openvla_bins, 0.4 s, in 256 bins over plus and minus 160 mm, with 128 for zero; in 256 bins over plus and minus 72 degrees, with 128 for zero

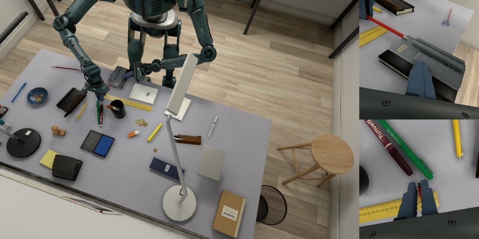R -443 -116 1214, -11 56 82, -95 -30 8, 8. L -328 -256 1291, -94 25 25, -13 -90 42, 0. Base. Camera 1111, 5 -42 -91

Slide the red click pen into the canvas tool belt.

132 122 130 128 128 128 13 128 128 128 128 128 128 0 128 128 128
